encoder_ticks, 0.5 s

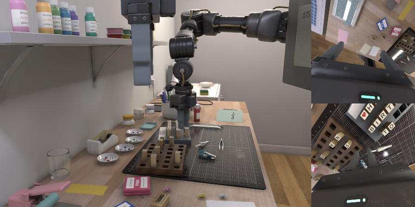R joints 99 35 -119 117 -65 -3 28, 451 -254 816, 0 0 -100, -63 -77 0, 24. L joints 131 28 -128 90 -75 35 144, 559 298 1071, 0 0 -100, 0 -100 0, 110. Torso joints 678. Base. Camera 537 675 1106, 2 -98 -22, -100 -2 -2
3179,2451,690,3382,1305,2008,2370,24,3539,2371,595,3072,1197,2449,3690,110,678,0,0,2048

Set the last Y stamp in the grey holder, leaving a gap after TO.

3187,2275,683,3307,1343,2046,1791,24,3539,2372,595,3072,1197,2450,3690,110,677,0,0,2048
